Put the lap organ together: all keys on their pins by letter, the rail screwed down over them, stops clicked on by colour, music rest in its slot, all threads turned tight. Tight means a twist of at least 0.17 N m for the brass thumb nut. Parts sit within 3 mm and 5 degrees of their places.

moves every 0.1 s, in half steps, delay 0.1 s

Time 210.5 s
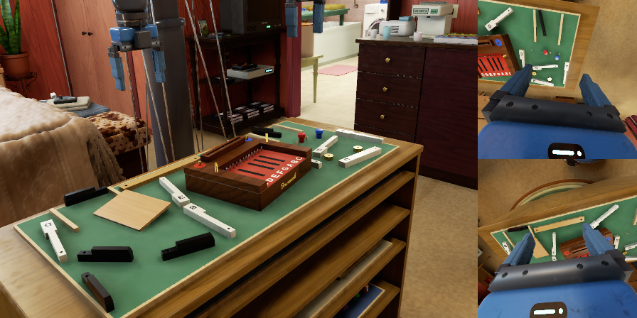C522 R439554493500600500575500566094e422513569 L542534540500600501574499567094e516500612

hold
B502498502
B509494508
B517489515
B524484520
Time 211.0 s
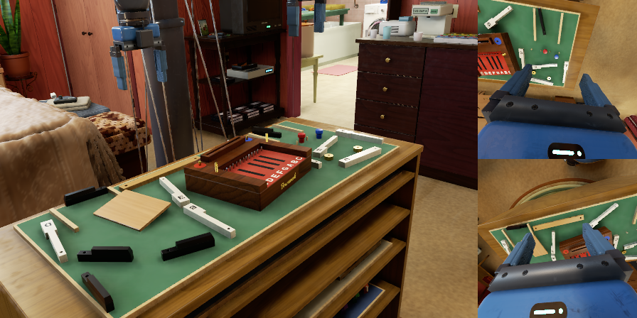C522 R442553491500600500574500568094e423513567 L544534540500600500573500568094e516500611

B527482523
B528482523
B524484521
B518488516
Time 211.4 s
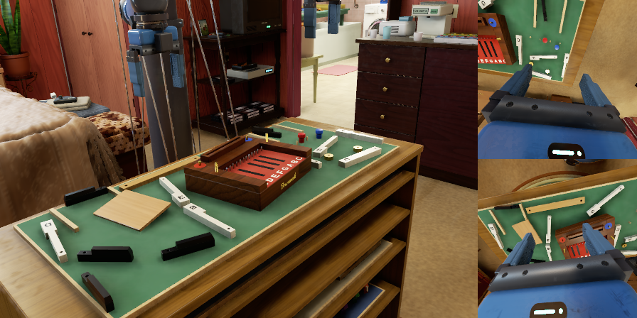C522 R455554476500600500569500572094e430513552 L553535531500600501569499573094e520500602

B509494509
B501498502
B498495501
B498488502
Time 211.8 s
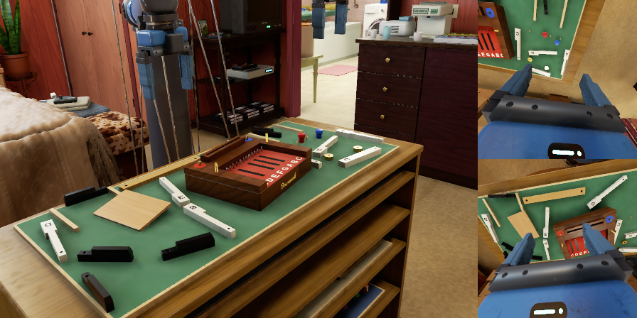C522 R459554472500600500567500574094e433513545 L556535530500600501567500574094e522500598

B498480504
B497474505
B497468506
B497462507
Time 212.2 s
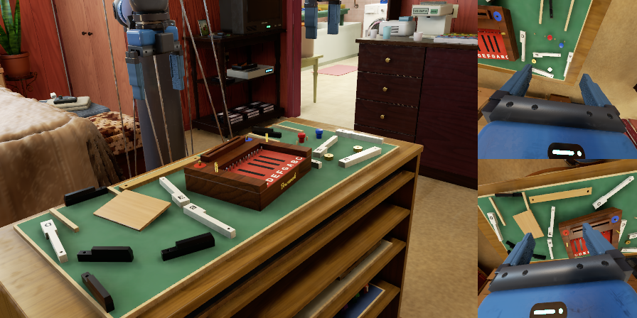C522 R454554467500600500566500575094e428513541 L550534526500600500566500575094e516500595

B497458508
B496455510
B495452510
B494449510
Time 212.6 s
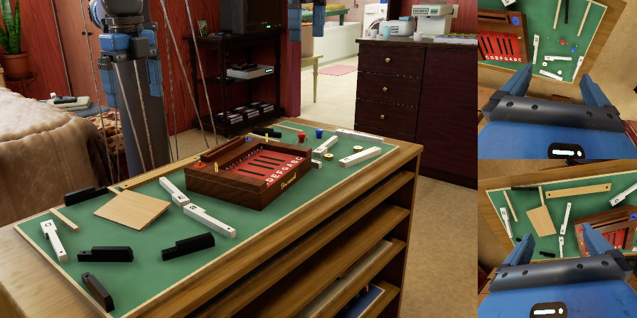C522 R444554454500600500564500577094e417513528 L538534516500600500564500577094e503500584

B495447510
B495446511
B495447511
B495447511
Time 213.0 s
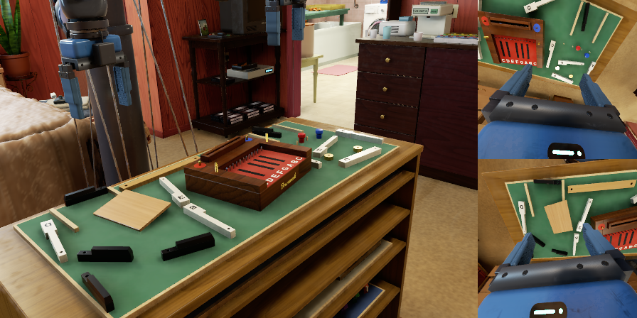C522 R431554438500600500562500579094e402513511 L524534502500600501561499579094e487500570

B495449510
B495451510
B495455509
B496458509
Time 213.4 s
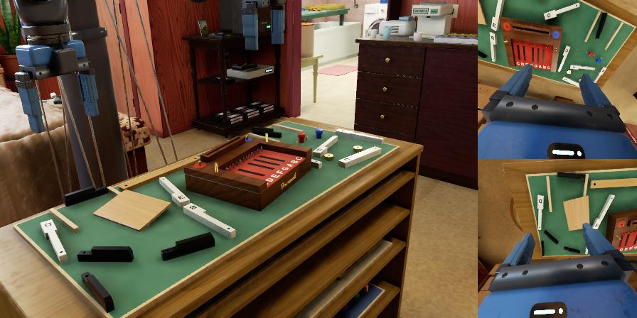C522 R421554422500600500559500581094e389513495 L511534490500600501559499581094e472500556

B496463508
B497468507
B497474505
B498480504
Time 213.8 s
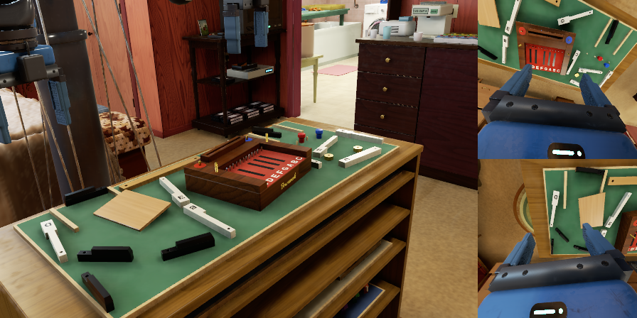C522 R413554411500600500557500582094e379513482 L502534481500600501557499582094e461500545

B498486503
B499493501
hold
hold
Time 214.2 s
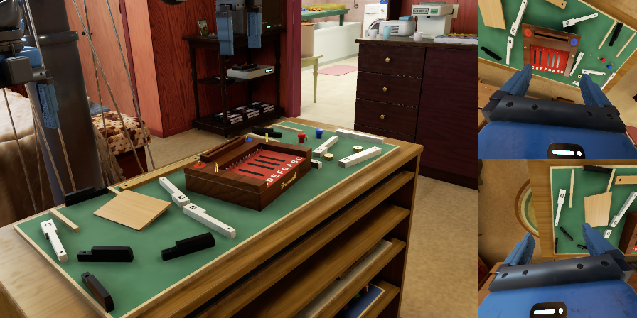C522 R410554407500600500557500582094e376513477 L499534478500600501556499583094e457500541

hold
hold
hold
hold
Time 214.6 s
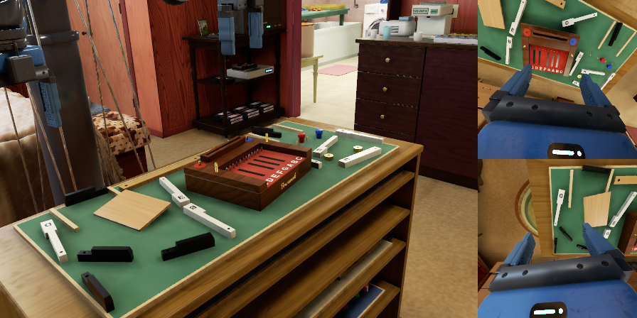C522 R411554408500600500557500582094e376513477 L500534478500600500556500583094e457500541

R497496499500500500460 L500500500500500500460
R500492500500500500460 L503502503500500500460
R504490499500500500460 L513506506500502500460
R509490495500502500460 L521512512500504500500
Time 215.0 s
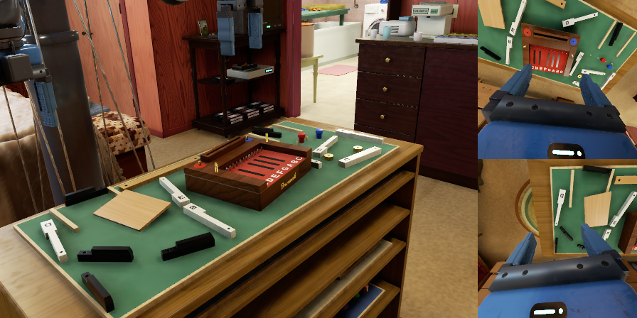C522 R411553407500600500557500582082e376513477 L500535478500600501557499582094e457500541

R521494480500504500460 L531518515500506500460
R533498463500508500467 L541524520500508500460
R548500445500512500500 L552530522500510500460
R561500434500514500500 L560536526500510500473
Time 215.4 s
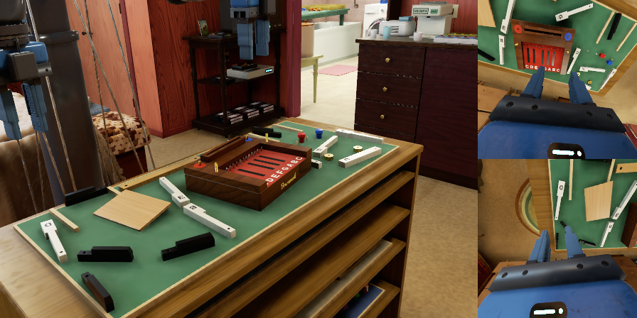C522 R416552402500600500561500579027e379512472 L508539482500600501561500579042e459500543

R570498427500514500500 L563538529499512498500
R571498424500514500500 L561536529499512498500
R569498425499514498500 L556532527497510499500
R566498428497514499500 L551528524497508499500
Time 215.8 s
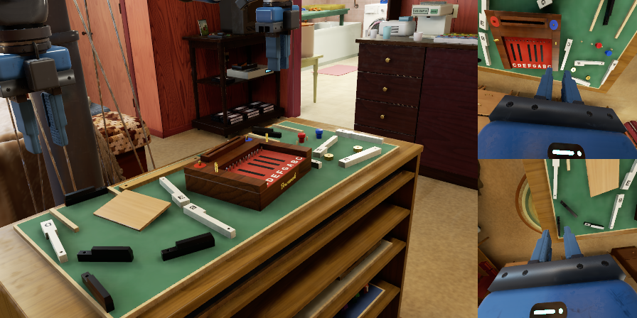C522 R431552385499600501569500573027e390503456 L521547488500600500568500574022e465498545

R555498438497514499500 L541524520500508500500
R544498451499510498500 L531520515500506500500
R529504468499506498500 L518516509
R516510484 L508516506
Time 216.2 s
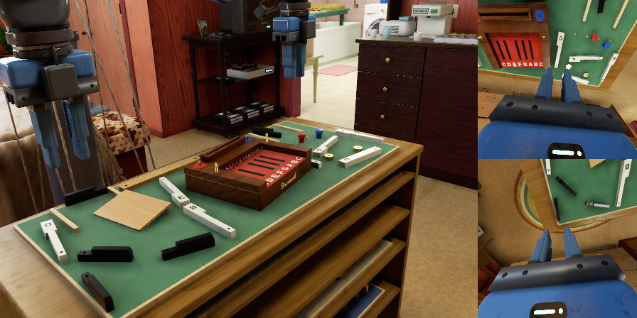C522 R443552373500600501575500566027e400490442 L529553492500600500571500570022e470496546

R504512494498502501500 L503512503499502498500
R499506498 L499508503
R500502500
hold
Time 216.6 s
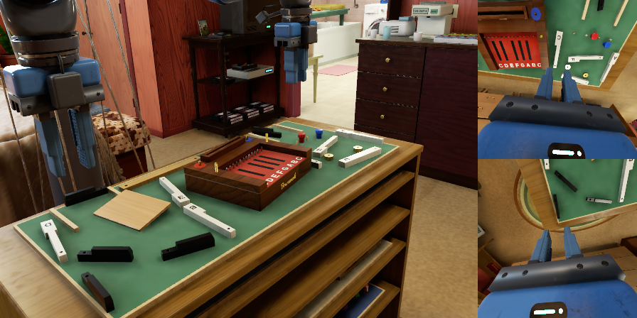C522 R444554372500600500576500565027e402487439 L530555492500600500572500570022e470496546

R500500500
hold
L500500500
R498506501e498506501 L500506500e501504497
R498516501e498518501 L500516500e501516497
R500530500e500532500 L500528500e502530499
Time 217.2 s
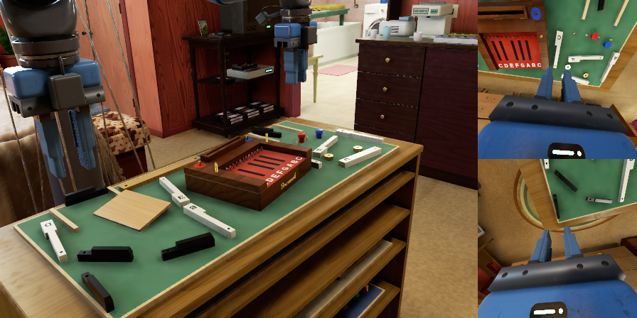C522 R444555372500600500576500565027e402488439 L530556492500600500572500570022e470496546

R500540500e499540498 L500540500e500540500
R500550500e499540498 L500550500e500542500
R500548500e499538498 L500550500e500540500
R500540500e499538498 L498542501e502538499
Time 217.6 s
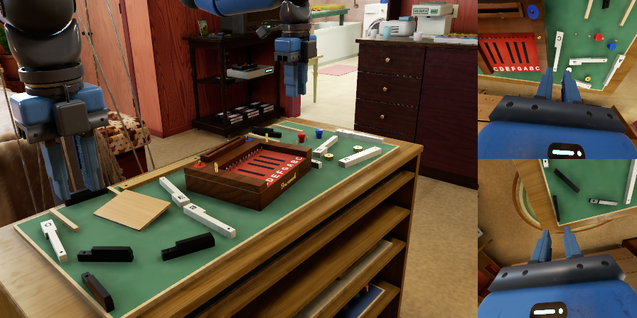C522 R444564372500600500576500565027e402495439 L530565492500600499572500570022e470504546

R500538500e500538500 L499536503e502538499
R500536500e500540500 L499534503e500538500
R500536500e500540500 L500538500e501538497
R500540500e500540500 L500540500e501538497
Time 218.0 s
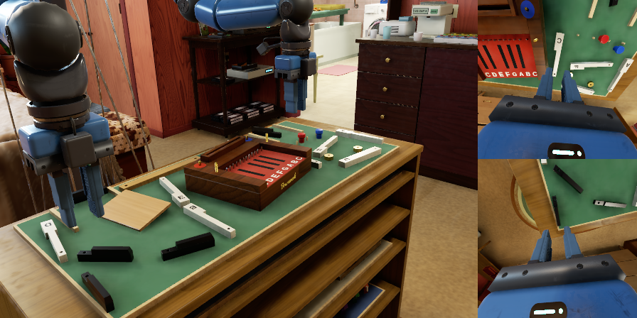C522 R444573372500600500576500565027e402504439 L530574492500600500572500570022e470513546

R500538500e498540501 L500538500e499538498
R500536500e498540501 L500536500e500538500
R499538503e498540501 L500536500e501538497
R499536503e498540501 L498536501e500538500
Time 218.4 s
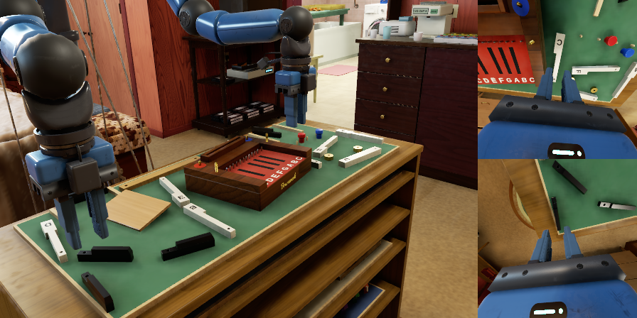C522 R444581371500600500576500565027e402512439 L530582492500600500572500570022e470521546

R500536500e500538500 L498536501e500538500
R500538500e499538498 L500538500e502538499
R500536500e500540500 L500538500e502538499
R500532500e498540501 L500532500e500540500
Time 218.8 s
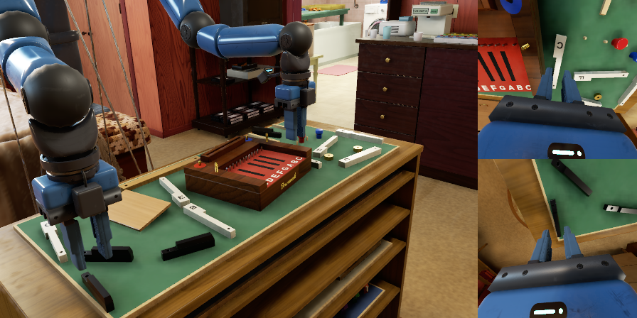C522 R444590372500600500576500565027e402521439 L530591492500600500572500570022e470530546

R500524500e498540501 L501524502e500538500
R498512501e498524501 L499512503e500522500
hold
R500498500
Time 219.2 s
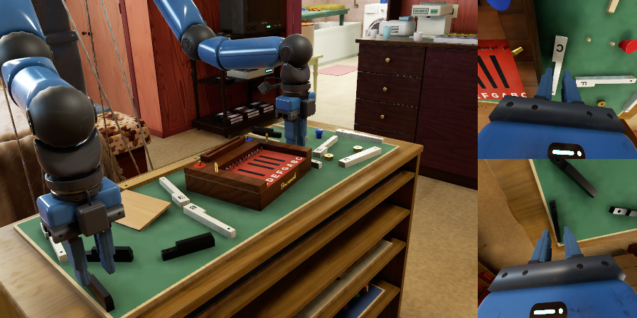C522 R444595372500600500576500565027e402528439 L530596492500600500572500570022e470537546

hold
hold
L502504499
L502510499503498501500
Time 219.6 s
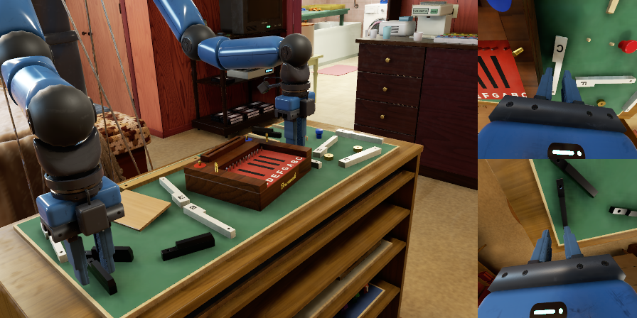C522 R444595372500600500576500565027e402528439 L530596492500600500572500570022e470537546

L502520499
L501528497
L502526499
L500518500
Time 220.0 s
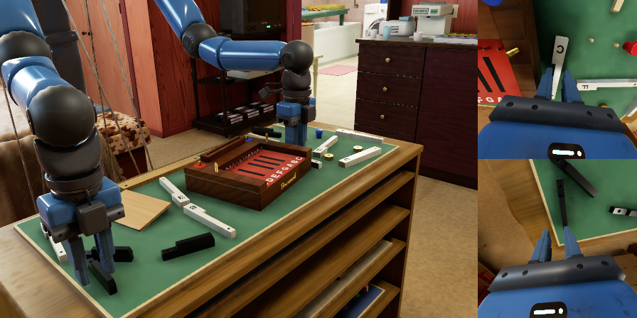C522 R444595372500600500576500565027e402528439 L530600492500600501571500570022e471536545

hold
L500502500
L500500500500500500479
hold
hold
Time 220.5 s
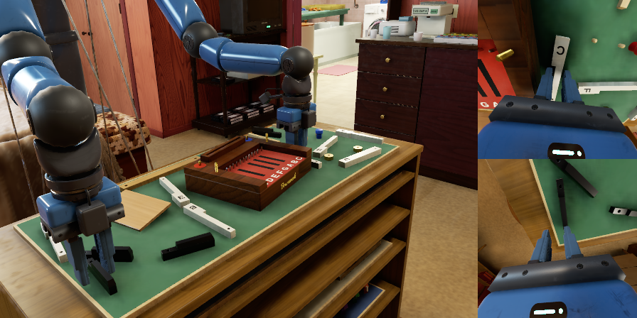C522 R444595372500600500576500565027e402528439 L531603492500600501571500570022e471535545

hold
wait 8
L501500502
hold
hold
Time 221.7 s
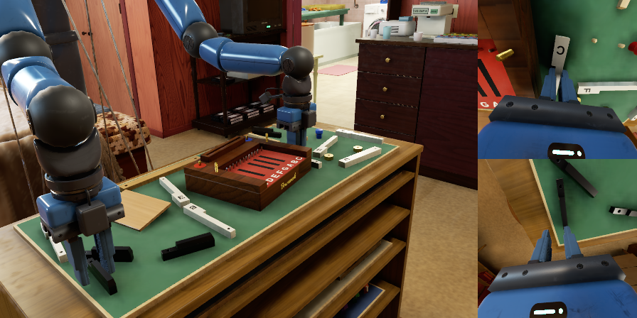C522 R444595372500600500576500565027e402528439 L531603492500600501571500570012e471535545

hold
R500496500 L501492502
R499492504 L500482500
R497492520 L498458501
R492496539 L498438501
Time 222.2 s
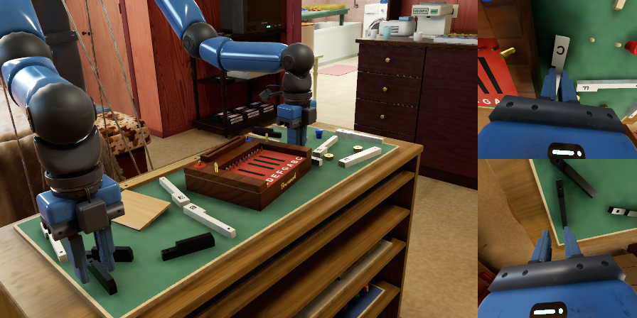C522 R444594372500600500576500565027e402528439 L531600492500600501571500570012e471535545

R490502544 L500432500
R492506539 L500438500
R497506522502500499500 L497460497500506500500
R499504509 L495482491500514500500
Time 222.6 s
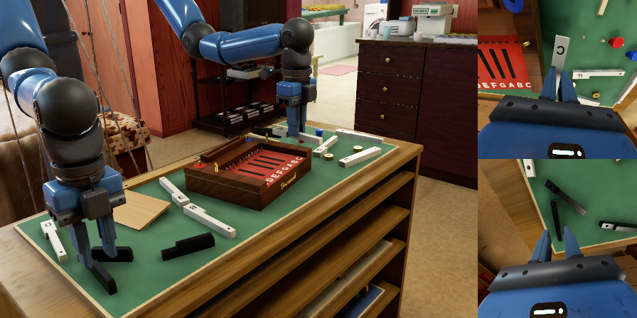C522 R442595381500600500576500565027e398536447 L531586492500600500572500570012e471536545

R500502500 L488494479499536498500
L480498467499558498500
L473500459499576498500
L469498454499586496500
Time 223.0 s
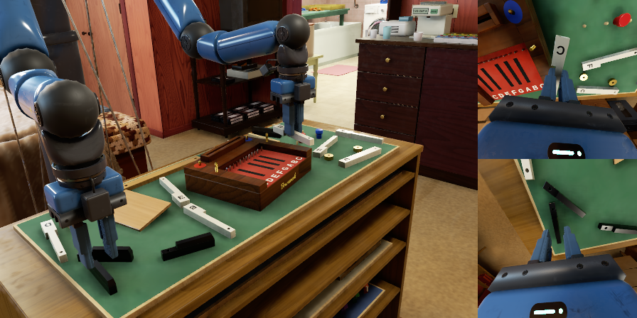C522 R442595381500600500576500565027e398536447 L527585487501600500591499542012e470535543

L466500451499590496500
L467500450501592496500
L467498450501592496500
L467498450501590496500
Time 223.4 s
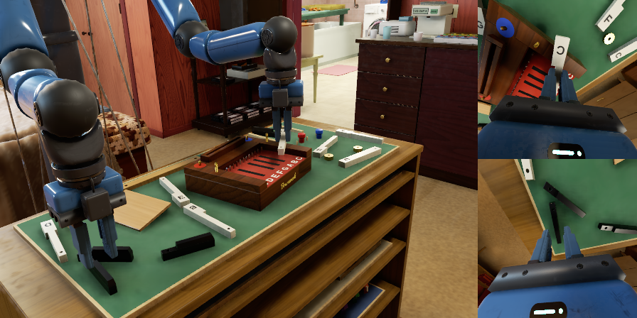C522 R442595381500600500576500565027e398536447 L520585476503600499597497475012e467534538

L467500450501590496500
L467500450501592496500
L467498450502592495500
L467498450502592495500
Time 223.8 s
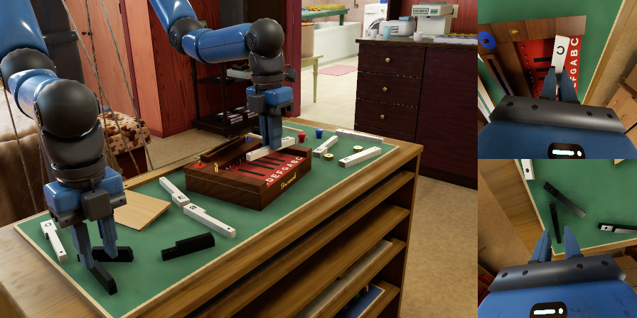C522 R442595381500600500576500565027e398536447 L513585465505600497559495419012e465531533

L467498450502592495500
L467500450502590495500
L467500450502590493500
L469498454502586493500
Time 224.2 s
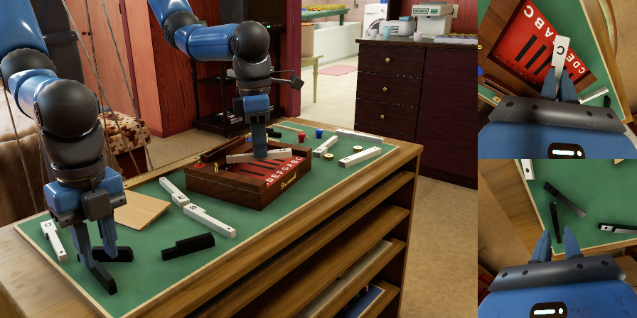C522 R442595381500600500576500565027e398536447 L506585454506600496493497400012e462527526

L473498461502572495500
L481500471503554497500
L490502482501532497500
L495506493499514498500
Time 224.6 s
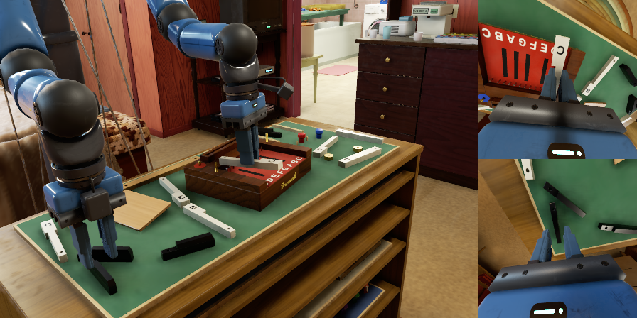C522 R442595381500600500576500565027e398536447 L501585446507600495447500415012e461522520

L498504501500504500500
hold
L500498500
hold
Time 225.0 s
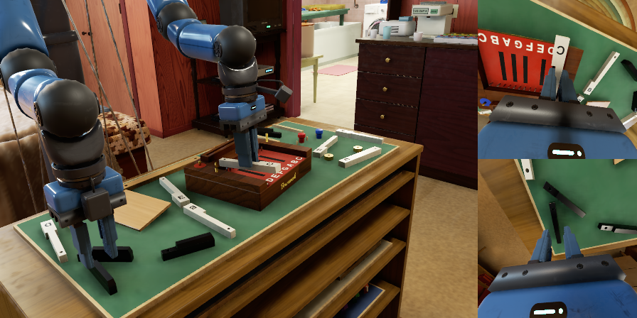C522 R442595381500600500576500565027e398536447 L500586445507600495444500417012e460521520

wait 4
R501498502
hold
hold
hold
R498504501 L499496498
R498510501500502500500 L497496497
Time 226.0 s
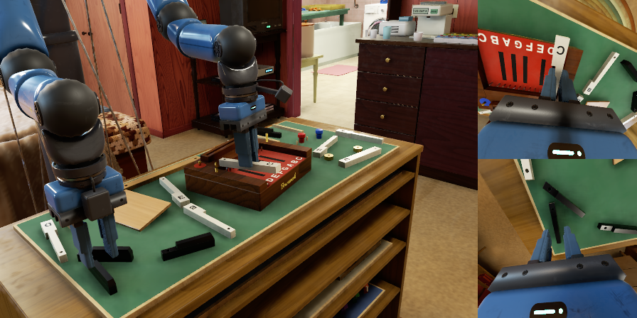C522 R442595381500600500576500565027e398536448 L501586445507600495444500417012e460521520

R497520499 L495500498
R497526499 L496506499
R500524500 L496508499
R500516500498502501473 L496508499
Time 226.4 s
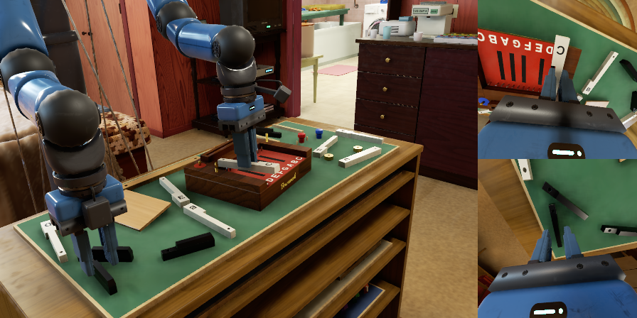C522 R442599381500600501576500565027e398536447 L500586445507600495444500417012e460521519

R500508500 L497506499
R500502500499500498500 L497506499
L499508498
L500510500
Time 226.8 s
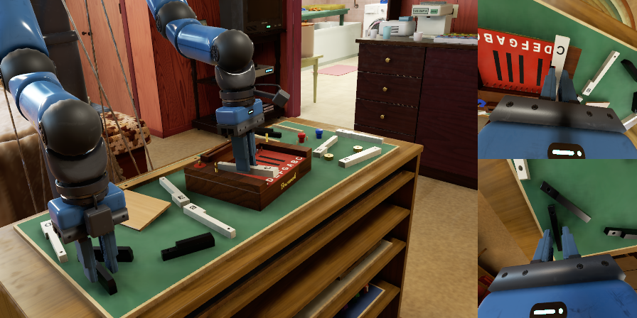C522 R442602381500600500577500564014e398536448 L499588444507600495444500417012e460521519

L503510501
L503508501
L500504500
hold
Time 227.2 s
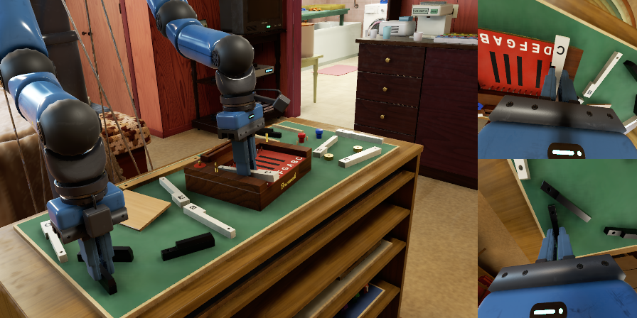C522 R442602381501600500577500564010e398536448 L499590444507600495444500417012e460520518

hold
hold
L500500500500500500510
L500500500500500500505
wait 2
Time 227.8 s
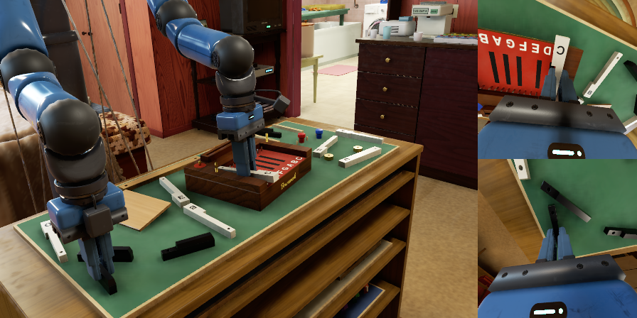C522 R442602381501600500577500564010e398536448 L499591444507600495444500417017e460520518

R500498500
R501492502
R501482502
R505460507
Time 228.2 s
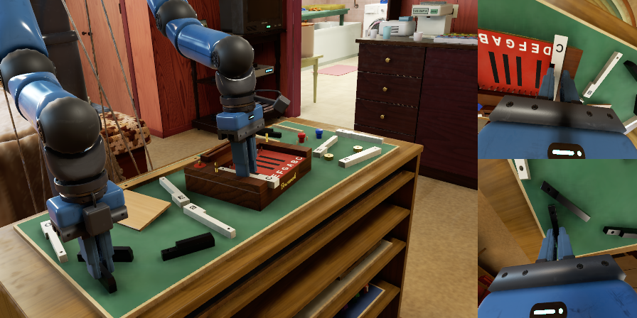C522 R442600381501600500577500564010e398537448 L499591444507600495444500417017e460520518

R513436519501498502500 L501496502
R534422543500494500500 L501480504500498500500
R554420568500492500500 L502466506497494499500
R569436588500490500500 L504464522490480495500
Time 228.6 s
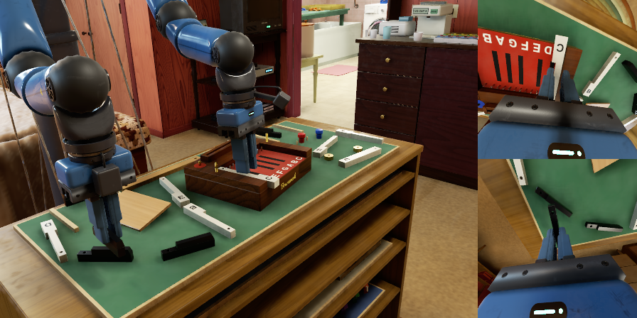C522 R447586387501600499575500566010e399538450 L500588444507600495445500417017e460520519

R580456599500488500500 L506470540484462491511
R584478606499488498500 L509482567482440496500
R585492608499488498500 L511492585482422502500
R585498608501488497500 L511500596484412510500
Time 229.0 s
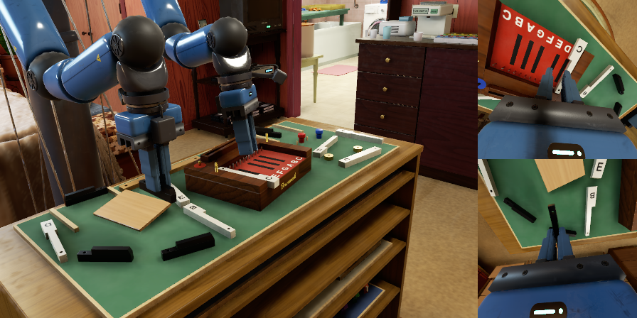C522 R465578409501600498569500573010e405540460 L501582455514598487477490403028e456534531

R586500605501488497500 L509502599486410514500
R586500605499488498500 L510502600488410515500
R584500606499488498500 L510500600491408516500
R580498599499488498500 L511500602491408516500
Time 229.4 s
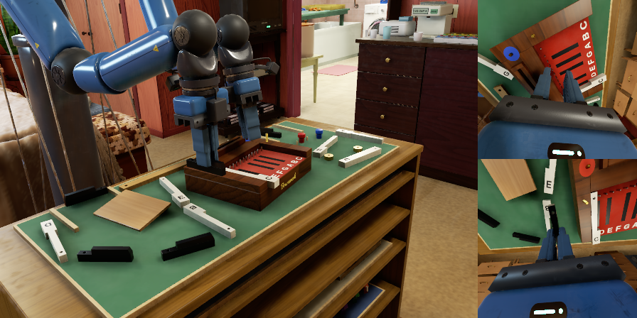C522 R483578433502600498562500579010e413539469 L503582477515598486543481412028e452545547

R572498589499488498500 L511502602490410514500
R553502566499492498500 L510502600490410514500
R531510540 L509500599490410514500
R514524516502498499500 L509500599490410514500
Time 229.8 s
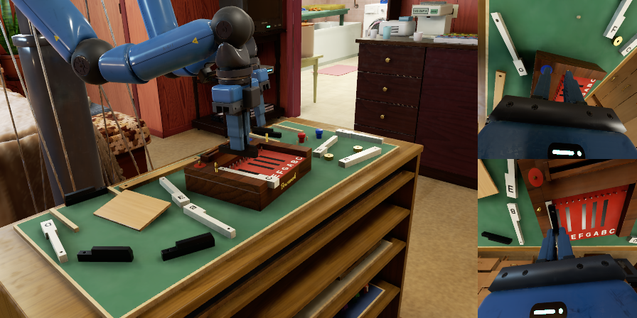C522 R497579450503600497556501583010e421536476 L506582499513598487591483462028e448551561

R503536503 L509500599492410513500
R499532498 L509500599492410513500
R497518499 L511500598492410513500
L509504599494410513500
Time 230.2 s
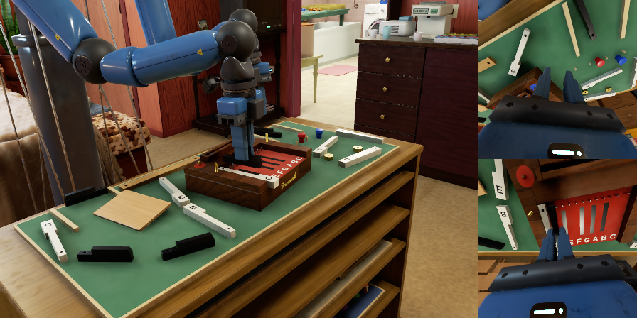C522 R498585451503600498556500583010e421536477 L508582521511599488595493529028e443554572

R500500500 L509510599496410514500
L507530587502422516500
L504548571508436516500
L500552547514458514500
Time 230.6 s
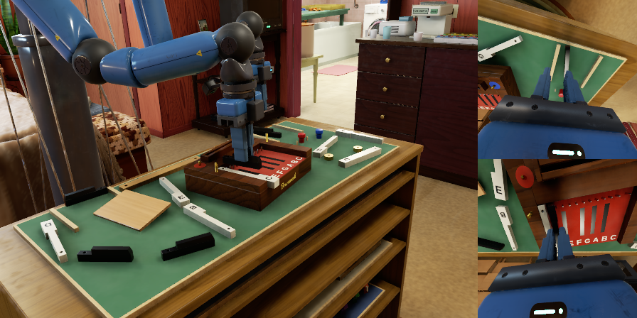C522 R498586451503600498556500583010e421536477 L509587541506600493560502580028e439556578

L500542523512480511500
L501524508506494506500
hold
hold
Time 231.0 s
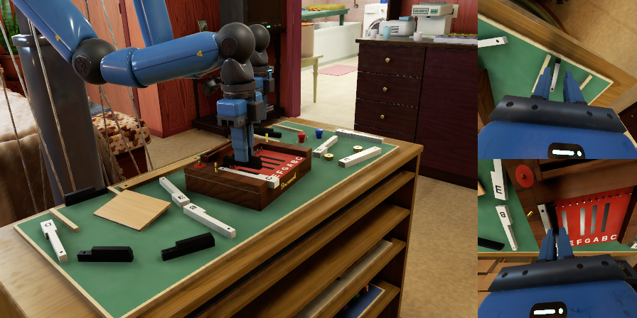C522 R498586451503600498556500583010e421536477 L510595545500600500548500588028e439556578

hold
hold
R500500500501500497500 L499504498
R499500498503502497500 L499510498
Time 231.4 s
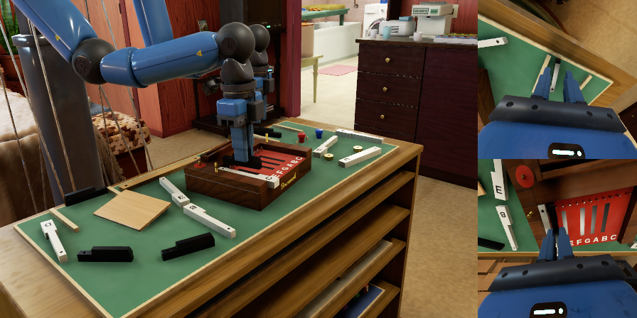C522 R498586451503600498556500583010e421536477 L509595545500600500548500588028e439556578

R497500497505502496500 L499520498
L499526498
R497502499502500499500 L499524498
R496506499 L500516500500502500472
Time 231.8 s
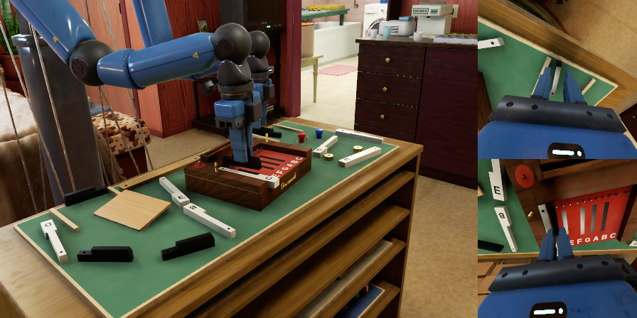C522 R498586450506600501556496583010e420537476 L509599545500600500548500588028e439556579

R494508500 L500508500
R495508498
R495506498
R496506499
